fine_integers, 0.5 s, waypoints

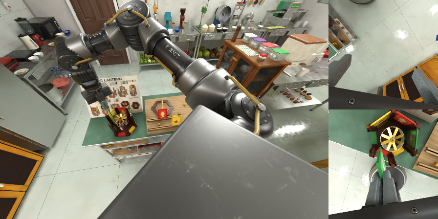R 588 -144 299, -1 1 -100, -12 -99 0, 3. L 483 409 499, 0 0 -100, 0 100 0, 110. Base. Head -49 51. Camera 99 -58 747, 41 -48 -78, -76 -65 0
58766,-14408,29946,-31315,1848,133,311,48267,40924,49861,-4,31408,12,11000,0,0,0,-8630,8915

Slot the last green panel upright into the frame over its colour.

63955,-11717,26871,-31071,4925,10,0,48280,40917,49752,-9,31416,-3,11000,6,1,10,-8624,8915
